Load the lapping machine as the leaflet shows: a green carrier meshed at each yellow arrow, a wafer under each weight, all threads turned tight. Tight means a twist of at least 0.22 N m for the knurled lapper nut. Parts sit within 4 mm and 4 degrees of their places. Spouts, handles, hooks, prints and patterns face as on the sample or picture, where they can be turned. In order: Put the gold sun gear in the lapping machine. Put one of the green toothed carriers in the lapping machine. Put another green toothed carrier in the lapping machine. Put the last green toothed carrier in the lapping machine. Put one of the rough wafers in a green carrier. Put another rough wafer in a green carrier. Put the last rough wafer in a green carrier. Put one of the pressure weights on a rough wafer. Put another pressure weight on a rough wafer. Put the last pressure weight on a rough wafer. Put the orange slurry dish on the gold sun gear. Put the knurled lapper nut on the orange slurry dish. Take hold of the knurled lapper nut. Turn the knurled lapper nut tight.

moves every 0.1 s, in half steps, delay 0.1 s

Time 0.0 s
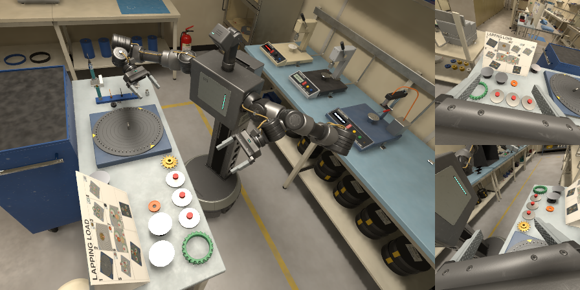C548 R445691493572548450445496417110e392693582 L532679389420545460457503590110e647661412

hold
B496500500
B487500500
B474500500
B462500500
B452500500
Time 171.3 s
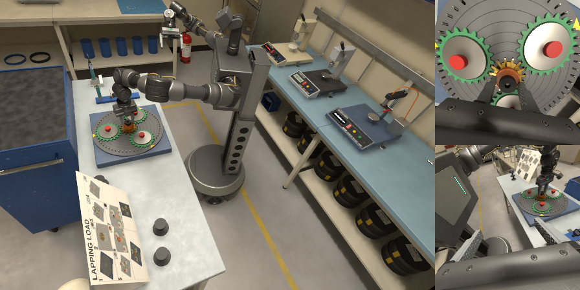C548 R457691606517548414403496478110e481693707 L410748492500600500578500562045e460660462

L500500500498382501500e500500500
L500502500500384500500e500500500
L500500500500382500500e502500499
L500500500500384500500e502500499
L500500500500382500500e500500500
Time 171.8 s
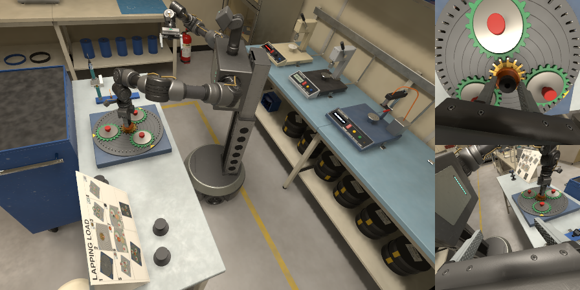C548 R457691606517548414403496478110e481693707 L410748493500600500489500599045e460660462

L500500500500382500500e502498499
L500500500500380500500e500500500
L502500499498382501500e500500500
L500498500500382500500e500500500
L500500500500384500500e500500500
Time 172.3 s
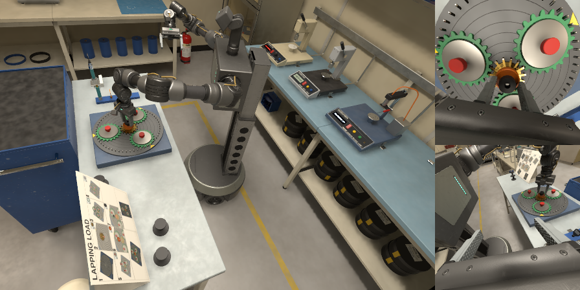C548 R457691606517548414403496478110e481693707 L410748492500600500410500543045e460660462

L500500500500382500500e500500500
L500500500500382500500e500500500
L500500500500384500500e502500499
L500500500500382500500e502500499
L502500499500382500500e502498499
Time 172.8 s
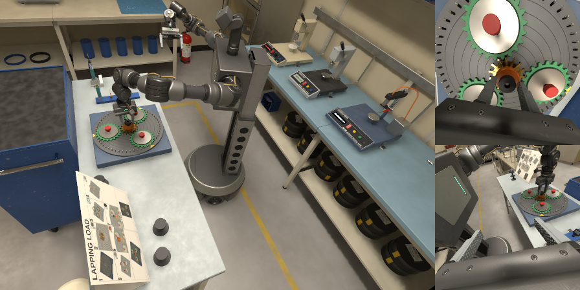C548 R457691606517548414403496478110e481693707 L410748492500600500415500447045e460660462

L501498502500382500500
L500500500500382500500e500500500
L500500500500380500500
L500500500500382500500e500510494
L503500500500406500500
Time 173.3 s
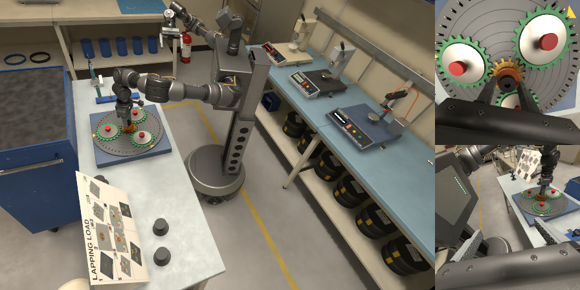C548 R457691606517548414403496478110e481692707 L410748493500600500500500400045e460661462

L502500499500448500500
hold
L500500500
hold
L500500500500502500460
L500500500500500500460
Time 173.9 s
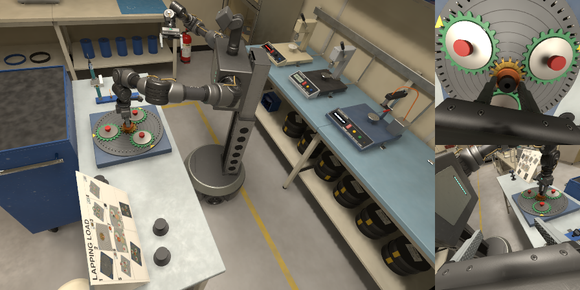C548 R457691606517548414403496478110e481693707 L410748492500600500533500405045e460663461

L500500500500500500460
L500500500500500500466
L500500500500508500500
L500500500500546500500
L500500500500586500500e504480505
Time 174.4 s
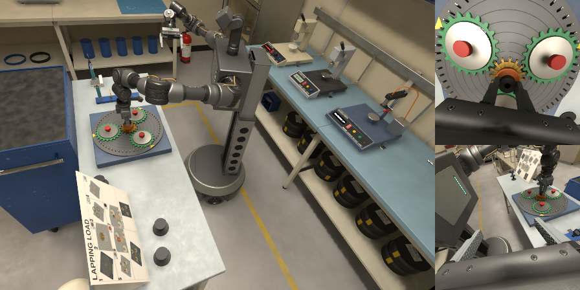C548 R457691606517548414403496478110e481693707 L410748493500600500528500404033e460663461

L500500500500610500500
L500500500500618500500
L500500500500618500500e505474509
L500500500500618500500
L500500500500616500500
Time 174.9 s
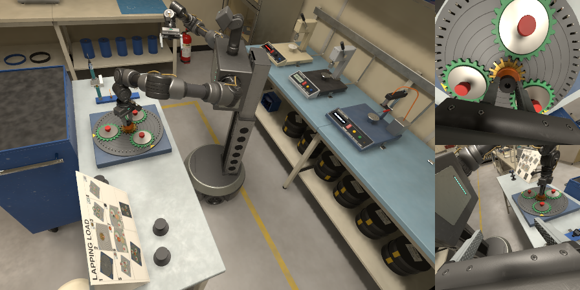C548 R457691606517548414403496478110e481693707 L410748493500600500438500421033e460658463

L500500500500618500500e501494502
L500500500500618500500e499504498
L500500500500618500500
L500500500500618500500e500500500
L500500500500618500500
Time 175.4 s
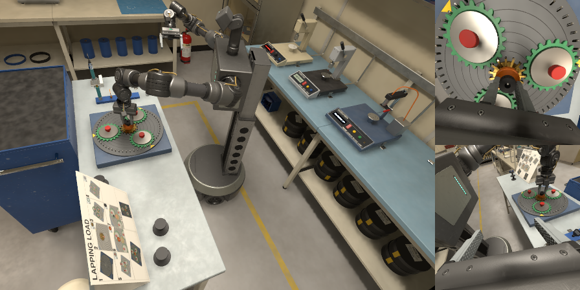C548 R457691606517548414403496478110e481693707 L410748493500600500400500510033e461655464

L500500500500618500500e499504498
L500500500500618500500e498502501
L500500500500618500500e499506498
L500500500500618500500
L500500500500618500500e498502501
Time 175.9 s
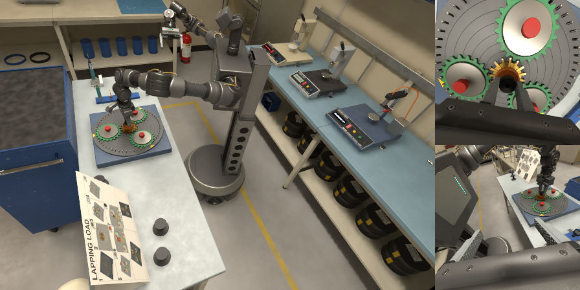C548 R457691606517548414403496478110e481693707 L410748493500600500455500590033e461656464

L500500500498618501500
L500500500500618500500e498502501
L500500500498616501500e497504500
L500500500498618501500
L500500500500616500500e498500501
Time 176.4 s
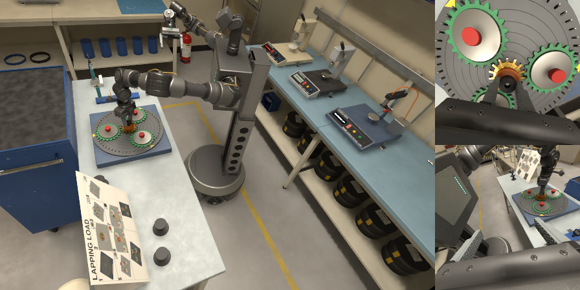C548 R457691606517548414403496478110e481693707 L410748493500600500552500585033e461656463

L500500500500618500500e498502501
L500500500498618501500e499506498
L500500500498618501500
L500500500500618500500e500502500
L500500500500616500500
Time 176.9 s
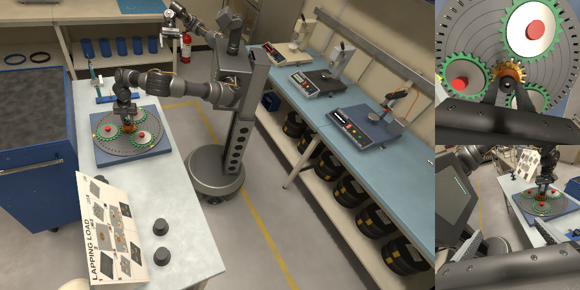C548 R457691606517548414403496478110e481693707 L410748493500600500600500501033e461655464

L500500500500612500500
L500500500500572500500
L500500500500530500500
hold
hold
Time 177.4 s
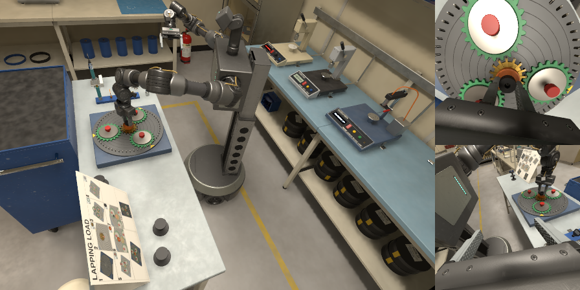C548 R457691606517548414403496478110e481693707 L410748493500600500582500442033e461654465

L500500500500500500512
hold
hold
hold
L500500500500492500500
L500498500500456500500
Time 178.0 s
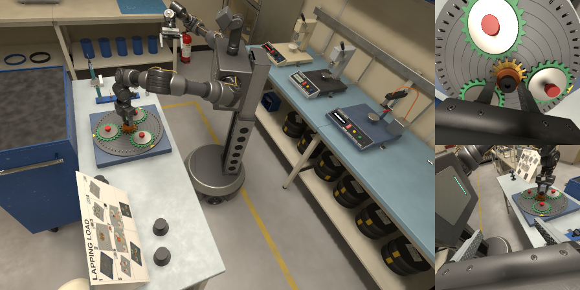C548 R457691606517548414403496478110e481693707 L410748493500600500582500442045e461654465

L502498499500414500500
L502500499500388500500
L500502500498382501500
L500500500500382500500
L500500500500382500500
